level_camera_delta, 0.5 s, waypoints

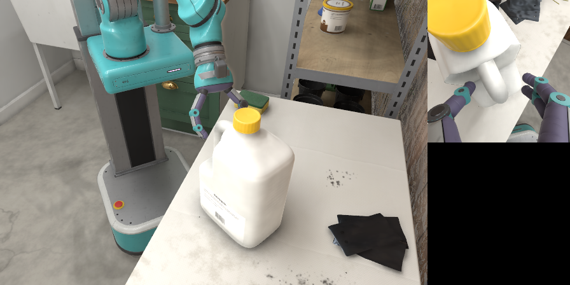R 15 400 499, 17 79 -59, -96 0 -27, 61, tips 0 -38 122, 10 37 123, -10 37 123. Camera 606, 0 66 75, 100 0 0

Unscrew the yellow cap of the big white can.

R506429500500507500501t500500500i500500500m500500500
